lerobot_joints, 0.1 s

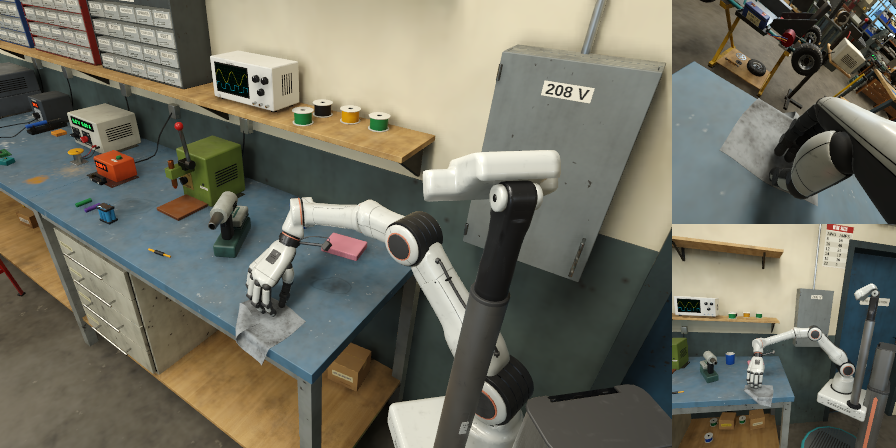R joints -32 40 71 11 91 -135, 517 444 922, 1 0 -100, -62 79 0, 20, tips 21 46 177, 29 87 178, 6 87 178, -18 88 172, -39 90 155. Torso joints 463. Camera -478 450 1824, 84 -15 -53, -17 -99 2
{"j1.pos": -32.3, "j2.pos": 40.4, "j3.pos": 71.0, "j4.pos": 11.1, "j5.pos": 90.8, "j6.pos": -134.9, "grip.pos": 15, "thumb_x.pos": 21.2, "thumb_y.pos": 46.0, "thumb_z.pos": 176.9, "index_x.pos": 29.5, "index_y.pos": 86.9, "index_z.pos": 178.1, "middle_x.pos": 6.1, "middle_y.pos": 87.5, "middle_z.pos": 178.2, "ring_x.pos": -17.9, "ring_y.pos": 88.3, "ring_z.pos": 172.4, "little_x.pos": -39.4, "little_y.pos": 90.4, "little_z.pos": 155.4, "t1.pos": 463.3}

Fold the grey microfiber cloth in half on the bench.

{"j1.pos": -32.4, "j2.pos": 40.9, "j3.pos": 70.7, "j4.pos": 10.8, "j5.pos": 91.1, "j6.pos": -135.4, "grip.pos": 15, "thumb_x.pos": 21.3, "thumb_y.pos": 46.0, "thumb_z.pos": 176.9, "index_x.pos": 29.8, "index_y.pos": 87.9, "index_z.pos": 178.2, "middle_x.pos": 6.1, "middle_y.pos": 87.6, "middle_z.pos": 178.2, "ring_x.pos": -17.9, "ring_y.pos": 88.3, "ring_z.pos": 172.3, "little_x.pos": -39.3, "little_y.pos": 90.5, "little_z.pos": 155.3, "t1.pos": 462.9}
